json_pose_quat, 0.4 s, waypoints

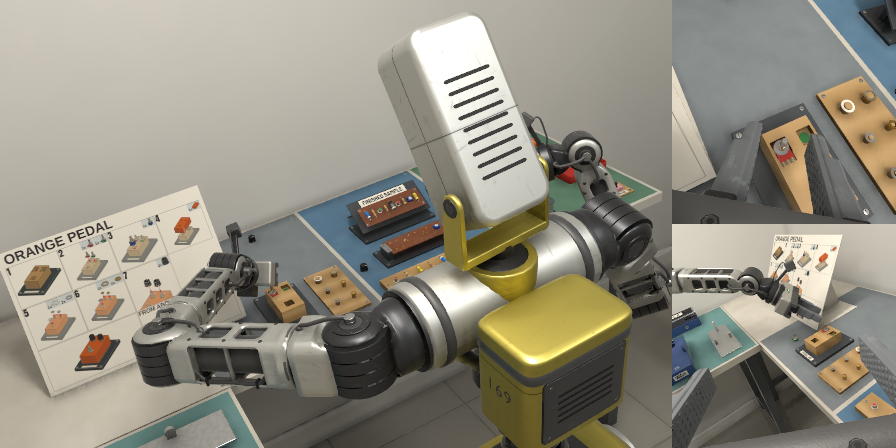R 339 -171 307, 49 84 -23, 86 -50 -3, 110. L 611 158 100, 59 -48 -65, -63 -77 0, 35. Base. Camera -596 510 982, 77 -34 -53, -48 -87 -14
{"right": {"position": [0.339, -0.171, 0.307], "rotation": [0.318, -0.684, -0.383, -0.533], "gripper": 0.110}, "left": {"position": [0.611, 0.158, 0.100], "rotation": [0.139, 0.855, -0.306, 0.394], "gripper": 0.035}, "base": [0.000, 0.000, 0.000]}

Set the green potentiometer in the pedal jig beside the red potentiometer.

{"left": {"position": [0.568, 0.214, 0.104], "rotation": [0.078, 0.903, -0.187, 0.378], "gripper": 0.044}}
